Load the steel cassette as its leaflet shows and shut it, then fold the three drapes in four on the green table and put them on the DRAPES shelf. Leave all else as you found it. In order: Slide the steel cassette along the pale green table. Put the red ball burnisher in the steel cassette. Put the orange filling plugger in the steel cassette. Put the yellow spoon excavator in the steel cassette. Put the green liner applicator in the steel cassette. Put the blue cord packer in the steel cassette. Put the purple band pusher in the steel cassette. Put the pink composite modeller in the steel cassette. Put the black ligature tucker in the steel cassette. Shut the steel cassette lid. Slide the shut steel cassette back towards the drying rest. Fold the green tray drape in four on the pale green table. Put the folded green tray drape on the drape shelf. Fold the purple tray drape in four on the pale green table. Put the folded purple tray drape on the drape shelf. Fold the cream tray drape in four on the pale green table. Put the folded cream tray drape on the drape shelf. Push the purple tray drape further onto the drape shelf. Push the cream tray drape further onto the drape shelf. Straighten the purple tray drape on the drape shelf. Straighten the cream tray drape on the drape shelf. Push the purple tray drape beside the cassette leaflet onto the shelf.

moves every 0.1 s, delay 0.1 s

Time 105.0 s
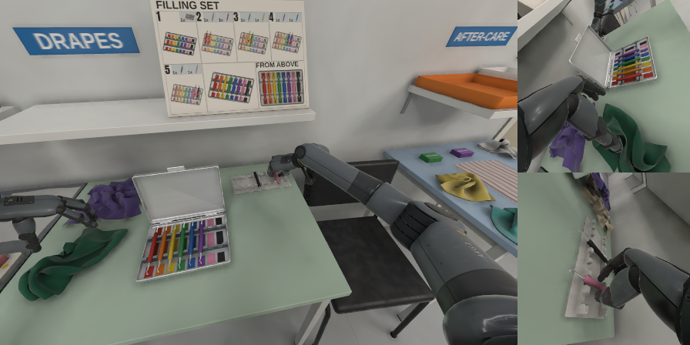C538 R517626411490587549402483511008t517529623i525563625m506544575r487540566e581579306 L377601320500600500427500432094t517509623i529398625m506398625r482398621e372573221 E492538

Rt500504500
Rt500504500i500496500
Rt500504500i500496500
Ri500496500
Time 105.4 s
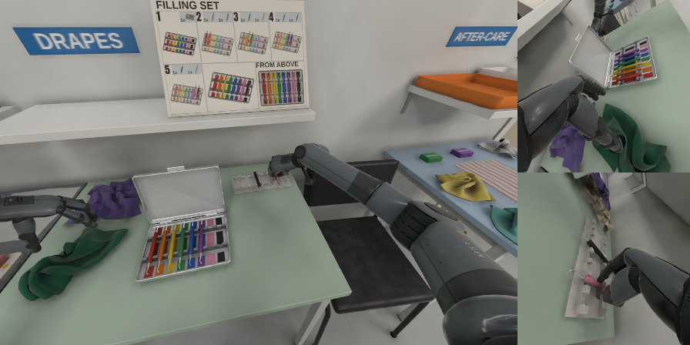C538 R517626411490587549402483511001t517534623i525559625m506544575r487540566e581579306 L377601320500600500427500432094t517509623i529398625m506398625r482398621e372573221 E492538

Rt500501499i500498499
Rt501505498i500495498m500500498r500500499
Rt501509497i499491496m500500497r500500497
Rt501510497
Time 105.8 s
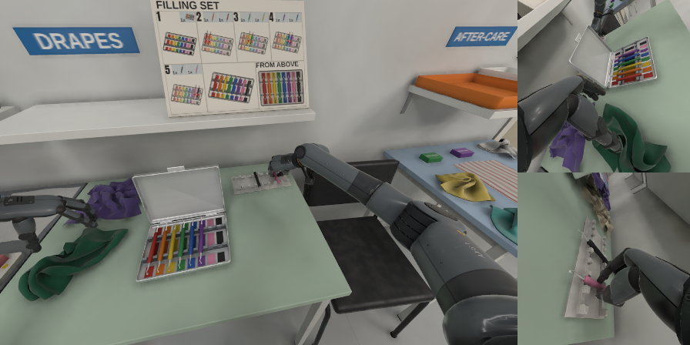C538 R517626411490587549402483511000t517535623i524558625m506544574r487540566e581579306 L377601320500600500427500432094t517509623i529398625m506398625r482398621e372573221 E492538

Rm500500497r500500497
Rt502509498m500500497r500500497
Rm500500497
Rm500500497r500500497
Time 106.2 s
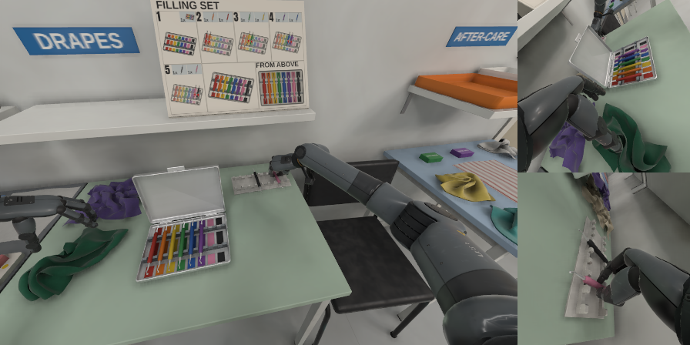C538 R517626411490587549402483511000t516536623i524557624m506544570r487540562e581579306 L377601320500600500427500432094t517509623i529398625m506398625r482398621e372573221 E492538

hold
R500499500i499491497m500500497r500500497
R500497500
R500494500m500500497r500501498
